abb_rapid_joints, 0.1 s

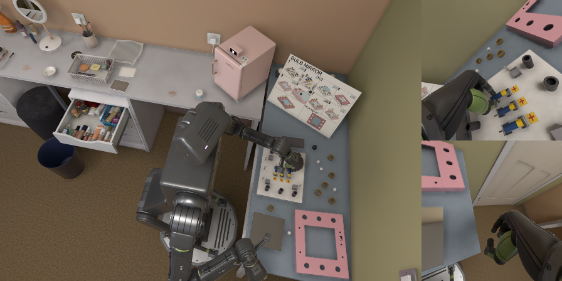R joints -4 38 -13 137 13 -108 73, 321 -276 88, -12 16 -98, 72 -66 -20, 6, tips 18 32 106, 18 62 108, 7 43 74, -10 40 66, -21 39 60. L joints 9 26 -19 113 13 -81 25, 453 226 47, -5 5 -100, -100 1 5, 1, tips 15 -35 124, 16 -57 125, 7 -45 63, -10 -43 56, -22 -42 51. Torso joints 443. Base. Camera 170 -456 1441, -9 48 -87, 98 19 0
T_ROB_R: MoveAbsJ [-4.4,37.8,-13.1,137.0,13.3,-107.7,72.8], vmax, fine, tool0;
T_ROB_R: g_MoveTo 5.8;
T_ROB_R: Set_thumb [18.1,31.9,106.4];
T_ROB_R: Set_index [18.1,62.2,107.8];
T_ROB_R: Set_middle [6.5,43.3,73.9];
T_ROB_R: Set_ring [-9.8,40.3,66.2];
T_ROB_R: Set_little [-21.4,39.3,59.7];
T_ROB_L: MoveAbsJ [9.1,26.3,-18.6,112.8,12.5,-80.5,24.8], vmax, fine, tool0;
T_ROB_L: g_MoveTo 1.0;
T_ROB_L: Set_thumb [14.6,-34.8,124.0];
T_ROB_L: Set_index [16.3,-56.7,124.9];
T_ROB_L: Set_middle [6.6,-44.8,63.0];
T_ROB_L: Set_ring [-9.9,-43.0,56.0];
T_ROB_L: Set_little [-22.1,-42.0,51.0];
Set_torso [443.2];
Set_base [0.0,0.0,0.0];

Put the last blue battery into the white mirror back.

T_ROB_R: g_MoveTo 6.3;
T_ROB_R: Set_thumb [18.1,32.3,106.3];
T_ROB_R: Set_index [18.1,61.3,107.7];
T_ROB_R: Set_middle [6.5,43.3,74.1];
T_ROB_R: Set_ring [-9.8,40.1,65.5];
T_ROB_R: Set_little [-20.7,39.2,58.9];
T_ROB_L: MoveAbsJ [9.5,25.5,-20.6,113.0,7.7,-82.4,26.3], vmax, fine, tool0;
T_ROB_L: g_MoveTo 0.5;
T_ROB_L: Set_thumb [16.2,-47.3,120.0];
T_ROB_L: Set_index [17.9,-45.4,120.4];
T_ROB_L: Set_middle [6.5,-44.3,63.2];
T_ROB_L: Set_ring [-10.0,-43.2,55.7];
T_ROB_L: Set_little [-21.7,-42.1,51.2];
